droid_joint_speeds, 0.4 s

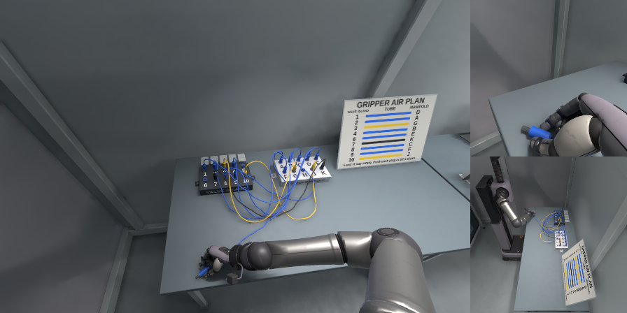R joints 54 49 75 119 26 13 -98, 296 68 11, -39 59 -71, 84 55 0, 4, tips 14 27 105, 13 52 105, 6 37 63, -8 34 55. Torso joints 826. Base. Camera 130 -10 681, 69 -7 -72, -11 -99 0

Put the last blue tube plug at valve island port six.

[0.30, 0.09, -0.04, 0.32, 0.12, 0.36, 0.04, 1.00, 0.002, 0.023, -0.007, 0.003, -0.016, -0.007, 0.000, 0.000, -0.010, 0.000, 0.002, -0.008, 0.000, 0.000, 0.000, 0.000]
